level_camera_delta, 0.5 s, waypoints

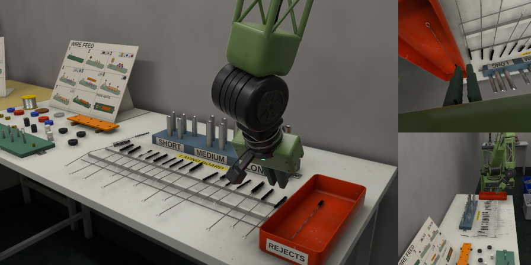R 155 340 655, 33 84 42, -80 1 60, 10. Base. Camera 1206, 0 33 94, 100 1 0

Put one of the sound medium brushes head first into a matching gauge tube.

R475543494520499485500 B500500500
